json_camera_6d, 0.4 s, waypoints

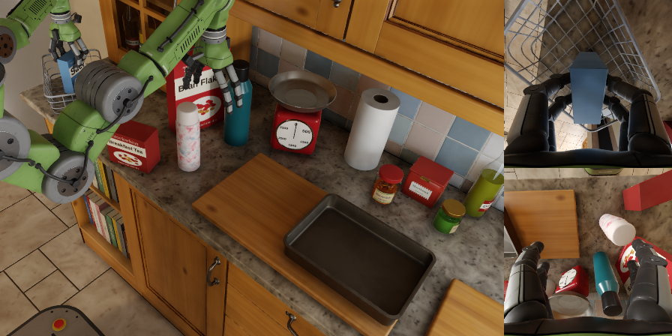R -100 -186 1081, -8 73 68, -76 -48 43, 126, tips 18 -74 147, 18 74 147, -18 74 147, -18 -74 147. L -609 -357 1463, -8 72 69, 95 27 -18, 33, tips 18 24 146, 18 -25 146, -18 -25 146, -18 24 146. Camera 903, 7 -72 -69
{"right": {"position": [-0.100, -0.186, 1.081], "rotation": [-0.641, 0.490, -0.591, -0.764, -0.483, 0.428], "gripper": 0.126, "thumb": [0.018, -0.074, 0.147], "index": [0.018, 0.074, 0.147], "middle": [-0.018, 0.074, 0.147], "ring": [-0.018, -0.074, 0.147]}, "left": {"position": [-0.609, -0.357, 1.463], "rotation": [0.314, -0.634, 0.706, 0.946, 0.270, -0.178], "gripper": 0.033, "thumb": [0.018, 0.024, 0.146], "index": [0.018, -0.025, 0.146], "middle": [-0.018, -0.025, 0.146], "ring": [-0.018, 0.024, 0.146]}}

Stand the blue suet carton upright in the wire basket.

{"right": {"position": [-0.100, -0.186, 1.081], "rotation": [-0.641, 0.491, -0.590, -0.764, -0.484, 0.427], "gripper": 0.126, "thumb": [0.018, -0.074, 0.147], "index": [0.018, 0.074, 0.147], "middle": [-0.018, 0.074, 0.147], "ring": [-0.018, -0.074, 0.147]}, "left": {"position": [-0.609, -0.351, 1.467], "rotation": [0.314, -0.636, 0.704, 0.946, 0.270, -0.178], "gripper": 0.020, "thumb": [0.018, 0.022, 0.145], "index": [0.018, -0.022, 0.145], "middle": [-0.018, -0.022, 0.145], "ring": [-0.018, 0.021, 0.145]}}
